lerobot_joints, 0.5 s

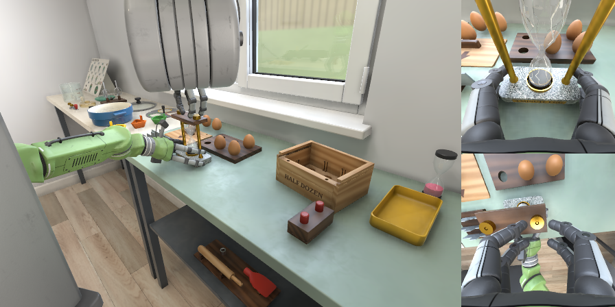R joints -25 -2 72 41 123 144 -84, 501 -1 188, 0 0 -100, -62 -79 0, 33, tips 19 -24 147, 18 25 147, -18 24 147, -18 -24 147. L joints -9 -19 13 85 60 -30 38, 533 40 30, 77 -47 -42, -52 -85 -1, 103, tips 18 64 148, 18 -55 151, -18 -73 146, -18 79 144. Torso joints 820. Base. Camera -190 -322 390, 87 25 -43, 26 -96 -4
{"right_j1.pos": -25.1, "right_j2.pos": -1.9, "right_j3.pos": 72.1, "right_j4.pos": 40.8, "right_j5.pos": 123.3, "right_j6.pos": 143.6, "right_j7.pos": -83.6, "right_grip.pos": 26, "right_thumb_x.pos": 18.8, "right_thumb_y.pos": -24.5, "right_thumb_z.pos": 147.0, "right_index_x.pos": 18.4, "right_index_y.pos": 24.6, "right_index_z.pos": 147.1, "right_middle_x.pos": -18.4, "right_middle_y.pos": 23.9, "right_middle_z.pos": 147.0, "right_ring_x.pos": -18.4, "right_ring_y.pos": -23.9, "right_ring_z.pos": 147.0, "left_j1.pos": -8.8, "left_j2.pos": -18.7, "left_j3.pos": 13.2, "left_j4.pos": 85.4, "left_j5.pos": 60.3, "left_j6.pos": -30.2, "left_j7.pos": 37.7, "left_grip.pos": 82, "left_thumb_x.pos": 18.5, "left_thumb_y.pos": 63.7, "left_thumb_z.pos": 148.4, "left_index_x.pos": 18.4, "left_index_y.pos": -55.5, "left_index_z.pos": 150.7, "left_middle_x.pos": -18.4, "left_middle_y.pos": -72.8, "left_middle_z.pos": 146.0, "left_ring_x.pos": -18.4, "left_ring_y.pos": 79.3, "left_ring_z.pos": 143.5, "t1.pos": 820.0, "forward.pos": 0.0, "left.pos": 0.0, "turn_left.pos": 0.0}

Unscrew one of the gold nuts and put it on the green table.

{"right_j1.pos": -25.0, "right_j2.pos": 6.8, "right_j3.pos": 58.2, "right_j4.pos": 48.5, "right_j5.pos": 118.5, "right_j6.pos": 149.6, "right_j7.pos": -25.4, "right_grip.pos": 26, "right_thumb_x.pos": 18.9, "right_thumb_y.pos": -24.3, "right_thumb_z.pos": 146.9, "right_index_x.pos": 18.4, "right_index_y.pos": 24.5, "right_index_z.pos": 147.1, "right_middle_x.pos": -18.4, "right_middle_y.pos": 24.2, "right_middle_z.pos": 147.0, "right_ring_x.pos": -18.4, "right_ring_y.pos": -24.2, "right_ring_z.pos": 147.0, "left_j1.pos": -8.7, "left_j2.pos": -19.1, "left_j3.pos": 14.1, "left_j4.pos": 84.7, "left_j5.pos": 61.1, "left_j6.pos": -30.2, "left_j7.pos": 37.2, "left_grip.pos": 70, "left_thumb_x.pos": 18.5, "left_thumb_y.pos": 63.6, "left_thumb_z.pos": 148.7, "left_index_x.pos": 18.4, "left_index_y.pos": -45.4, "left_index_z.pos": 151.8, "left_middle_x.pos": -18.4, "left_middle_y.pos": -54.7, "left_middle_z.pos": 151.0, "left_ring_x.pos": -18.4, "left_ring_y.pos": 53.3, "left_ring_z.pos": 151.5, "t1.pos": 820.5, "forward.pos": 0.0, "left.pos": 0.1, "turn_left.pos": 0.0}
